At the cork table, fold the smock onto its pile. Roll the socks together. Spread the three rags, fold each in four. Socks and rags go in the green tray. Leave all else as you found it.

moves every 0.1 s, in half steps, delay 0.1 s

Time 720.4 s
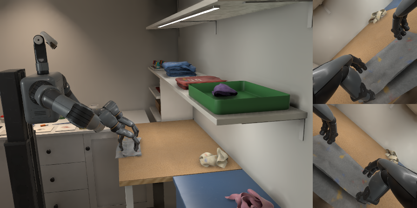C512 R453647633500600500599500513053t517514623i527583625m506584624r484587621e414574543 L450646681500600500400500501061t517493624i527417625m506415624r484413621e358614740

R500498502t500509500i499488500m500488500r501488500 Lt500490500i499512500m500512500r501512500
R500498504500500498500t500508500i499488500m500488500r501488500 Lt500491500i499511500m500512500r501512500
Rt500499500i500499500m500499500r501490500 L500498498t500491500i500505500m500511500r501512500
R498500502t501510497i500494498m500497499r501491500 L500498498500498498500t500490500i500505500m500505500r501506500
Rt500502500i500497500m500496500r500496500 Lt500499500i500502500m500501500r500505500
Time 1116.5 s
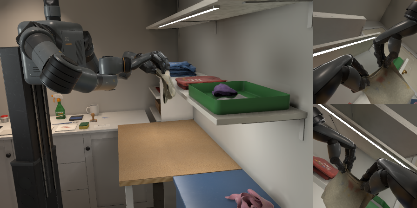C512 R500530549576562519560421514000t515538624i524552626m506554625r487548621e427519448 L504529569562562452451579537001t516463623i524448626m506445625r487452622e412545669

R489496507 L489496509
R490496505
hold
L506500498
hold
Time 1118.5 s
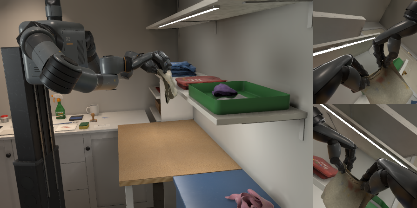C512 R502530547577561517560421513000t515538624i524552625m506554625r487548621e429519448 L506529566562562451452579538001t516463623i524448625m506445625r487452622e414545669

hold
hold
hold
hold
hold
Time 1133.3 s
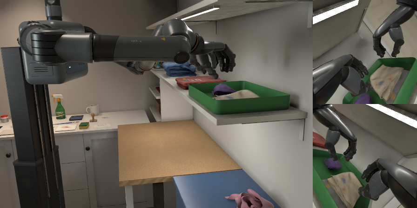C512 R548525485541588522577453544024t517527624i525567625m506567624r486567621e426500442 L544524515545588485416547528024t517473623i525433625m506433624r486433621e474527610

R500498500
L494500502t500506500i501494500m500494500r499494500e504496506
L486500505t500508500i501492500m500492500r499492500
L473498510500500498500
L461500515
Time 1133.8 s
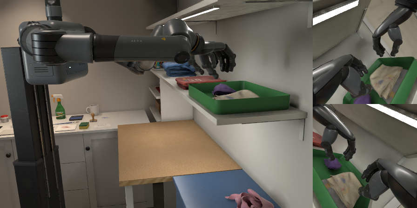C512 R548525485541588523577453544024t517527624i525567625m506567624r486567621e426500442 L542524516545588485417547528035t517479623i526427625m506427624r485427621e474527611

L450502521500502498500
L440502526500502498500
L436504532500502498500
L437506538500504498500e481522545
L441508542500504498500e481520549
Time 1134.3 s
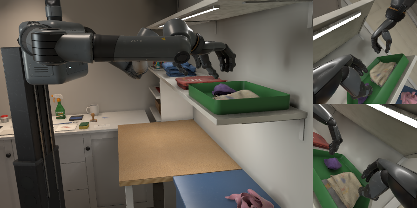C512 R548525485541588523577453544024t517527624i525567625m506567624r486567621e426500442 L529525522546587484418549529039t517481623i526425625m506425624r485425621e470534618

L445514544500504500500e477522549
L449522547500504502500e471522550
L453528547500504502500
L457534549502504500500
L461538549502504500500
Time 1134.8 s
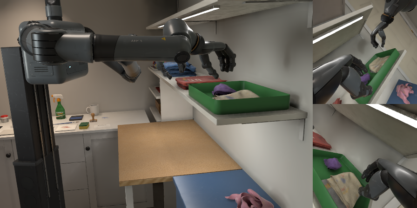C512 R548525485541588523577453544024t517527624i525567625m506567624r486567621e426500442 L513531535546587481420550533039t517481623i526425625m506425624r485425621e463540633

L467536546500504500500
L475532540500504500500
L482528531
L488522523500502502500
L493512514
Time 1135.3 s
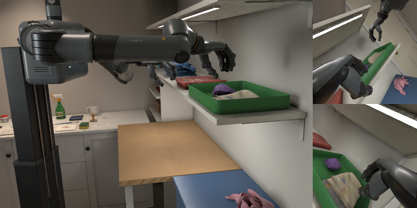C512 R548525485541588523577453544024t517527624i525567625m506567624r486567621e426500442 L505540546546587480421550535039t517481623i526425625m506425624r485425621e451544647

hold
hold
hold
hold
hold
R500496506502500498500
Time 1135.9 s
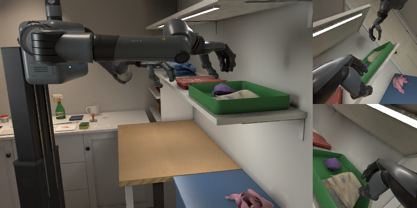C512 R548525485541588523577453544024t517527624i525567625m506567624r486567621e426500442 L505540547545587480421550536039t517481623i526425625m506425624r485425621e449544650

R499490518505498492500
R500480534509496483500
R499470546514496475500e488522497
R496458552518500469500e486526497 Le504494504
R491452547520506467500e478536497 L500500502
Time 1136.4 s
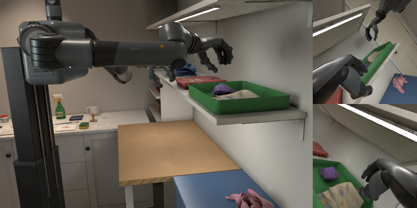C512 R548519493553579531568439541024t517527624i525567625m506567624r486567621e425503441 L505541547545587480421550536039t517481623i526425625m506425624r485425621e450544650

R488452535520514467500e476544498
R483460519520522473500
R476476500519530485500e466552500
R469500486514536497500e458552499
R457532481507536513500e458552503
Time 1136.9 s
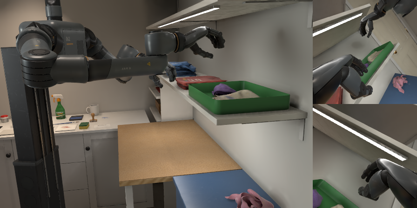C512 R544508499575559530557420516024t517526624i525567625m506567624r486567621e418514441 L505541548545587480421550536039t517481623i526425625m506425624r485425621e450543650

R445552480500532524500e456548505
R435568488494524536500e458542505
R424578497489514541500e458536505
R417578506485504543500e458530503
R417570512485498541500e464522504
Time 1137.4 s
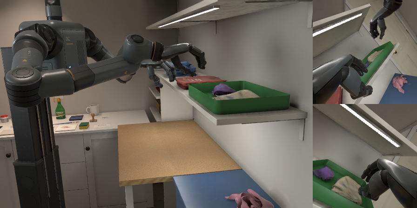C512 R526526495560579512579439504024t517526624i525567625m506567624r486567621e406526442 L505541548545587480421550536039t517481623i526425625m506425624r485425621e450543650

R423558515486494535500e470516504
R437542514488492529500e478512503
R457526509493492520500e488506503
R480512505495496510500
hold
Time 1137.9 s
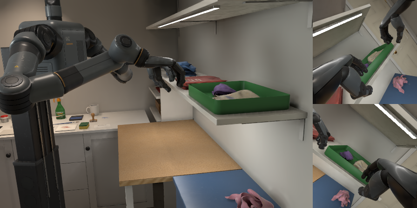C512 R509538497538592506591462513024t517526624i525567625m506567624r486567621e398531443 L505540548545587480421550536039t517481623i526425625m506425624r485425621e450543650

hold
hold
hold
R500502502 L498502500
R500508502e500508500 L498506500e500508500
R500514500e500516500 L500514500e500516500
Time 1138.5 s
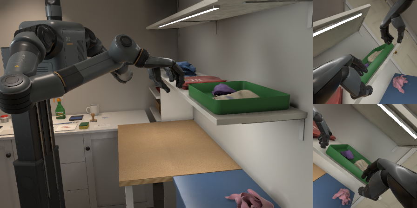C512 R509538497537593505592463513024t517526624i525567625m506567624r486567621e398530443 L505541548545587480421550536039t517481623i526425625m506425624r485425621e450543650

R500522500e500524500 L500522500e502524500
R500530500e500530500 L500530500e502530500
R500538500e500538500 L500536500e500538500
R500542500e498542500 L500542500e498542500
R500548500e498544502 L500550500e496542502
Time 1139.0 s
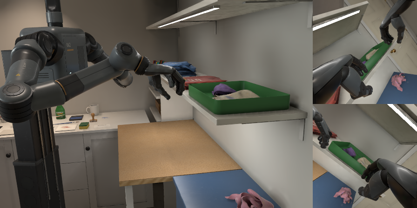C512 R509546497537593505592463513024t517526624i525567625m506567624r486567621e398538443 L505548548545587480421550536039t517481623i526425625m506425624r485425621e450550650

R500550500e496544502 L500550500e496542502
R500544500e498542500 L500544500e498540502
R500538500e500540500 L500538500e500540500
R500538500e500538500 L500538500e500540500
R500540500e500540500 L500540500e498540500
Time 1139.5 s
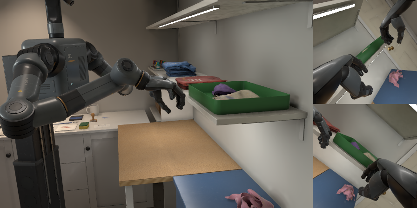C512 R509558497537593505592462513024t517526624i525567625m506567624r486567621e397549443 L505560548545587480421550536039t517481623i526425625m506425624r485425621e449562651

R498538500e500538500 L500538500e500538500
R498536500e500538498 L500536500e502538500
R500538500e500540500 L500538500e500540500
R500540500e500540500 L500540500e500540500
R500538500e500538500 L500538500e500540500
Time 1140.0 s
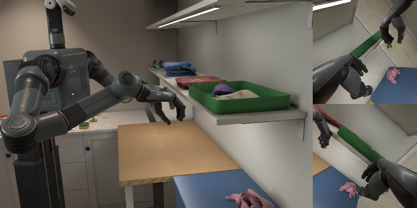C512 R509568497537593505592462513024t517526624i525567625m506567624r486567621e397560443 L505570547545587480421550536039t517481623i526425625m506425624r485425621e449573650

R500536500e500538500 L498538500e500538500
R500536500e500538500 L498538500e500538502
R500538500e500538500 L500538500e500538502
R500538502e500538500 L500538500e500538500
R500538502e500538500 L500538500e500538500
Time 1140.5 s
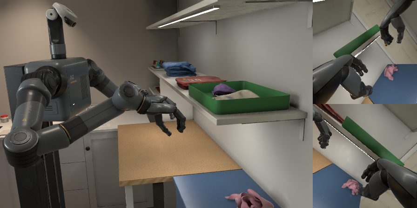C512 R509580497537593505592462513024t517526624i525567625m506567624r486567621e397571443 L505582547545587480421550536039t517481623i526425625m506425624r485425621e449583651

R500538500e500538500 L500538500e500538500
R500536500e500538498 L500536500e500538500
R500536500e500538498 L500536500e502538500
R500538500e500540500 L500538500e500540502
R500538500e500538500 L500538502e500540502
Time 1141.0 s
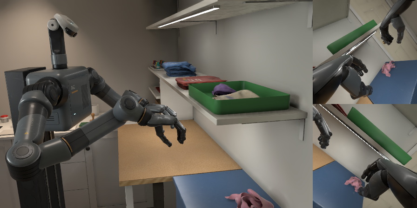C512 R509590497537593505592462513024t517526624i525567625m506567624r486567621e397581443 L505592547545587480421550536039t517481623i526425625m506425624r485425621e449594650

R500540500e500540500 L500538502e500540500
R498538500e500540500 L500540500e500540500
R498540500e498540500 L500542500e500540500
R500540500e500540500 L500540500e500540500
R500540500e500540500 L500538500e500540500
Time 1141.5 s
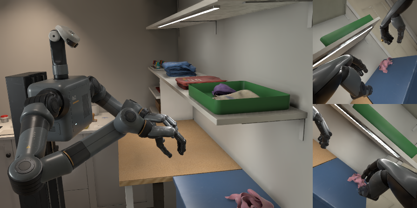C512 R509601497537593505592462513024t517526624i525567625m506567624r486567621e397593443 L505604548545587480421550536039t517481623i526425625m506425624r485425621e449605651

R500540500e500540500 L500540500e500540500
R500540500e500540500 L498540500e500540500
R500540500e500540500 L498540500e500540500
R500538500e500538500 L500538500e502540500
R500532500e502536498 L500532500e504538498
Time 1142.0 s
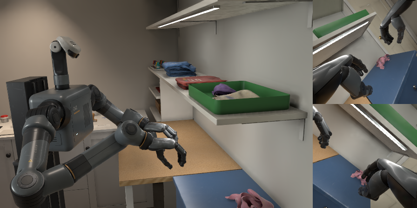C512 R509612497537593505592462513024t517526624i525567625m506567624r486567621e397604443 L505615548545587480421550536039t517481623i526425625m506425624r485425621e449616651

R500524500e504532496 L500524500e506534498
R500516500e502520498 L500516500e504522498
R500508502e500510500 L500508500e500510500
hold
hold
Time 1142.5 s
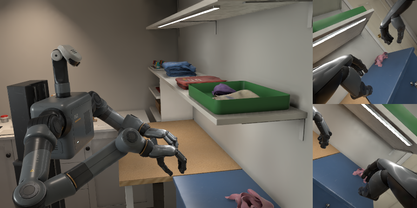C512 R509618497537593505592462513024t517526624i525567625m506567624r486567621e398610443 L505620547545587480421550536039t517481623i526425625m506425624r485425621e450623650

hold
hold
R506504500498494502500t500498500i500502500m500502500r500502500
R512506501496490502500
R520506501494486502500
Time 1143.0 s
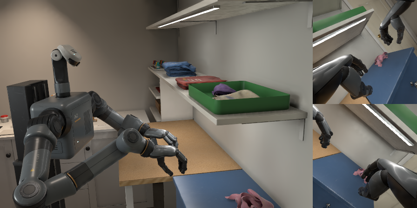C512 R510618498536593505592463516026t517526624i525568625m506568624r486568621e398610442 L505620548545587480421550536039t517481623i526425625m506425624r485425621e450623650

R528508504490482503500
R536512506488476503500
R542516507486472503500
R544516505486470503500
R544516505486470501500
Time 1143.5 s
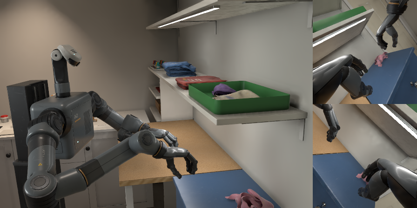C512 R519622499533595502587469539028t517525624i526569625m506569624r485569621e407605441 L505620548545587480421550536039t517481623i526425625m506425624r485425621e450623650

R542516507488470501500
R542516507488468501500
R544516507488468499500
R542518507488470499500
R540516507486470497500
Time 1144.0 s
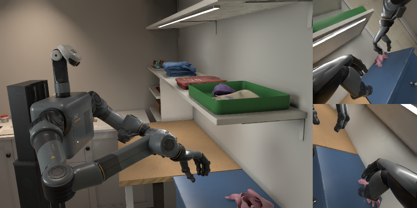C512 R531627500531595500571477566028t517525624i526569625m506569624r485569621e420599443 L505620548545587480421550536039t517481623i526425625m506425624r485425621e450623650

R540516507486468495500
R540516507488468495500
R538516507488470495500
R538518507488470493500
R540520505489470491500
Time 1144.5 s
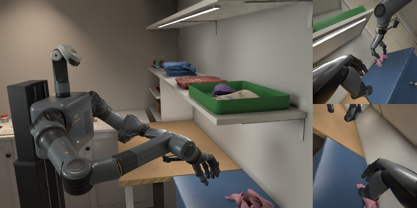C512 R542631502535594498548484586028t517525624i526569625m506569624r485569621e432597450 L505621547545587480421550536039t517481623i526425625m506425624r485425621e450623650

R542520505489468491500
R544522505489468491500
R546530503490468493500
R548534501492470493500
R542532499494476494500
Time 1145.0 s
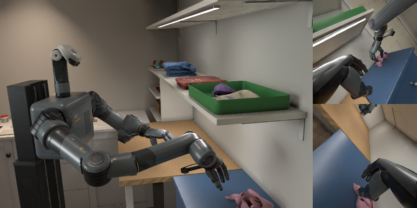C512 R555638503542591501518490598028t517525624i526569625m506569624r485569621e445597461 L505620547545587480421550536039t517481623i526425625m506425624r485425621e450623650

R534530496496482496500
R524524496498486496500
R516516497498490498500
R508508497
hold
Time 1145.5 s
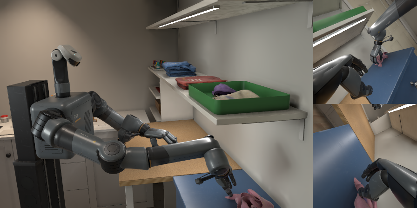C512 R562645503544590506504492600028t517525624i526569625m506569624r485569621e456594476 L505621548545587480421550536039t517481623i526425625m506425624r485425621e450623650

hold
hold
hold
hold
R500502500
R500506498
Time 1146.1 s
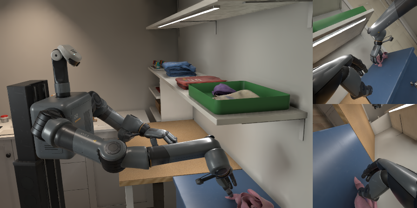C512 R562645502544590505504492600028t517525624i526569625m506569624r485569621e456593477 L505621548545587480421550536039t517481623i526425625m506425624r485425621e450623650

R500508496
R500508496
R500510496
R500510496
R502510496
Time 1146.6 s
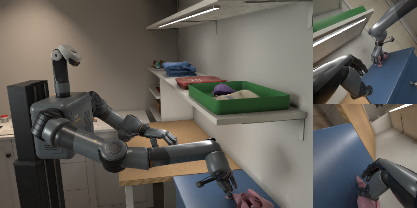C512 R562648501544590505504492600028t517525624i526569625m506569624r485569621e457594478 L505621548545587480421550536039t517481623i526425625m506425624r485425621e450623650

R502510496
R500510496
R500508496
R500508496
hold
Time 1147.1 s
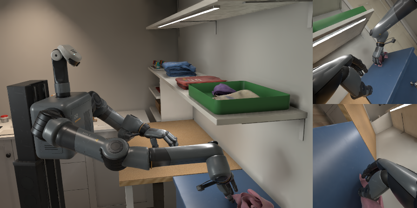C512 R563650500544590505504492600028t517525624i526569625m506569624r485569621e458593481 L505621548545587480421550536039t517481623i526425625m506425624r485425621e450623650

hold
hold
R500500500
R500502500
hold
R500502500
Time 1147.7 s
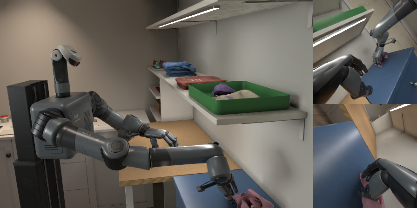C512 R563651500544590505504492600028t517525624i526569625m506569624r485569621e458593482 L505621548545587480421550536039t517481623i526425625m506425624r485425621e450623650

R500504500
hold
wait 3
R500504500
hold
hold
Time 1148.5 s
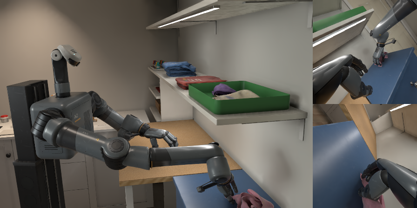C512 R563651500544590505504492600028t517525624i525569625m506569624r485569621e458593482 L505621548545587480421550536039t517481623i526425625m506425624r485425621e450623650

Ri500501500
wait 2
Rt500501500
Rt500505500i500496500m500495500r500496500
R500504502
R500504504t500505500i500496500m500495500r500496500
R500504504t500504500i500495500m500495500r500496500
R500504504t500504500i500496500m500495500r500496500
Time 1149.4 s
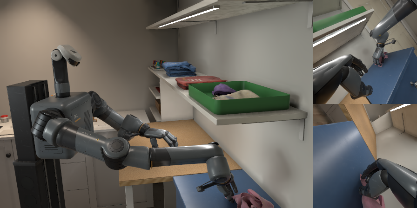C512 R563651501544590506504492600019t517530623i525565624m506564625r486565621e458593482 L505620548545587480421550536039t517481623i526425625m506425624r485425621e450623650

R500504504t500504500i500496500m500495500r500496500
R500504504t500504500i500495500m500495500r500496500
R500504504t500504500m500495500r500496500
R500504504t500504500i500496500m500495500r500496500
R502504504t500504500i500495500m500495500r500496500
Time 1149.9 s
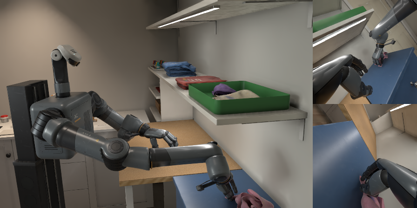C512 R563651503544590506504492600006t517536624i525559625m506556625r486559621e458594482 L505620548545587480421550536039t517481623i526425625m506425624r485425621e450623650

Rt500504500i500495500m500495500r500496500
Rt500505500i500495500m500494500r500496500
Rt500505500i499494500m500495500r500495500
Rt500507499i499494499r500495500
Rt501508499i499493498r500495500
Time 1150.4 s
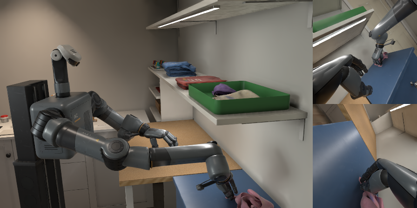C512 R563651503544590506504492600000t516539625i524554626m506549625r487552621e458594482 L505620548545587480421550536039t517481623i526425625m506425624r485425621e450623650

R500504498t502511496i499492497m500496498r500496500
Rt503523491i499486495m500493496
Rt505531485i498481492m500490494
Rt505532484i498480491m500489494
Rm500490494
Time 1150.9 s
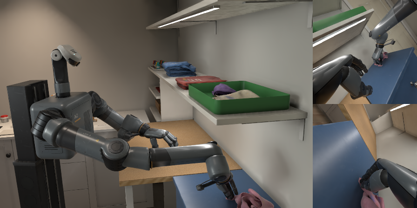C512 R563651503544590505504492600000t516543624i524551625m506548625r487548621e458594482 L505621548545587480421550536039t517481623i526425625m506425624r485425621e450623650

R500502500
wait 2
R500498500
R498494500
R496488500
R496484502
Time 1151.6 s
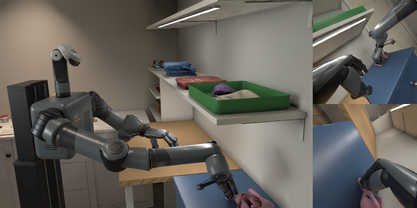C512 R563651503544590505504492600000t515544623i524550625m506548625r487548621e457595481 L505621548545587480421550536039t517481623i526425625m506425624r485425621e450623650

R496482502
R494484502
R496488502
R498490500t502499500i500501500m500503499r500504500
Rt501498500i500503500m500504500
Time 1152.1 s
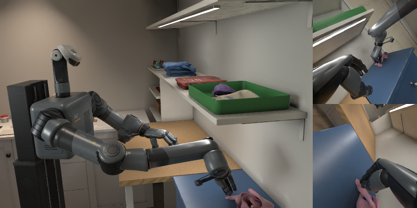C512 R561647503544590505504492600000t515544623i524550625m506548625r487548621e455595477 L505621547545587480421550536039t517481623i526425625m506425624r485425621e450623650

Rt500498500i500502500
Rt500501499i500499499m500501500
Rt500503498i500498499m500499499
Rt501504498i500497499
Rt501504499
Rm500499500
R498500496 B500500501
R496500494 L500500504 B500500504
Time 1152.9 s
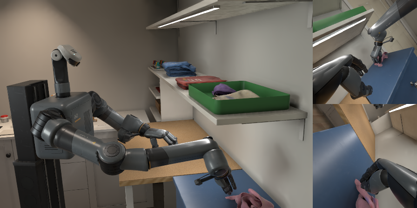C512 R561646503544590505504492600000t516542623i524552625m506552625r487552621e455595476 L505621548545587480421550536039t517481623i526425625m506425624r485425621e450623650

R497500492 L499500508 B500500507
R497500492500502500500 L501500510500498500500 B500500511
R495500488m500498499 L501500512 B500500513
R493498480500504500500 L501500512500498500500 B500500515
R490498469500506500500 L499500510500498500500 B500500517
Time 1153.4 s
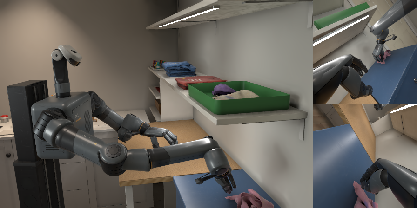C512 R562646507544590506502492600000t516542623i524553625m506552625r487552621e456596476 L505621554546587482419550532039t517481623i526425625m506425624r485425621e446623654

R488500463500506500500 L500500506500498500500 B500500518
R487500459500506500500t500503499 L500500506500498500500 B500500520
R485500455500506500500 L502500506 B500500521
R485500453500508500500 L500500506500498500500 B501500522
R483500449500508500500 L500500506 B501500522
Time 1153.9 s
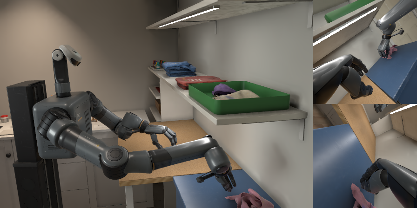C512 R563646509544590507501492600000t516542623i524552625m506551625r487552621e458598474 L506621565547587486417550525039t517481623i526425625m506425624r485425621e438623659

R484502447502508500500 L500500504 B500500523
R484500447502508500500e473500462 B500500524
R482500447500508500500e473496460 B500500522
R482500445500510500500 B500500521
R482502443500510500500 L500500498 B500500520
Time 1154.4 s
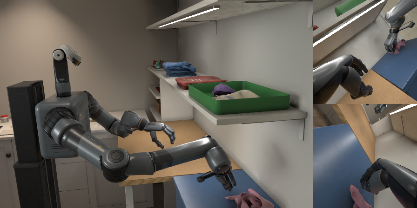C512 R563646510544589507500492600000t516542623i524552625m506551625r487552621e459599470 L505621576548587490415550518039t517481623i526425625m506425624r485425621e429623665

R482500445500508500500 L500500496 B501500519
R483500449500508500500 L500500494 B501500517
R487500455500506500500 L502500494 B500500516
R487500459500506500500 L500500494500502500500 B500500514
R488498463500506500500 L501498492 B500500511
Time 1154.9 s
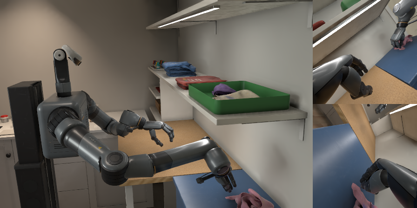C512 R563646508544589507501492600000t516542623i524552625m506551625r487552621e458599467 L504621584549587494414549511039t517481623i526425625m506425624r485425621e423623667

R488500467500506500500 L501498490500502500500 B500500507
R490502469 L503500488502502500500 B500500505
R494500476500502502500 L503500488500504500500
R495500484500502502500 L501500490
R497500490500502500500 L500500494
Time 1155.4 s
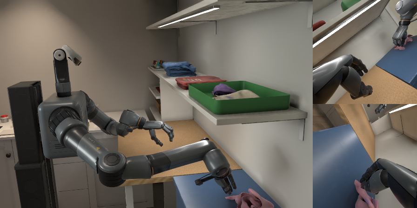C512 R562646504544590506503492600000t516542623i524552625m506551625r487552621e456599464 L504621584549587493414549512039t517481623i526425625m506425624r485425621e422623667

R496498494 L500500496
hold
hold
hold
R496490500t501502499i500499500m500499500
R492478497t500495500i500505501m500505500r499506501
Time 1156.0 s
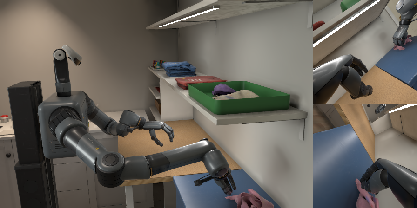C512 R561646503544590506503492600000t516542623i524552625m506551625r487552621e455599463 L504621583549587493414549512039t517481623i526425625m506425624r485425621e422623666

R487464491t500486500i501513501m500510500r499510500
R485458485t500481501i502518500m500514501r499514500
R492462473500500496500t500485500i501513499m500512500r499509499
R499468462499500492500i501508499m500510500r499509500
R499478454497500490500
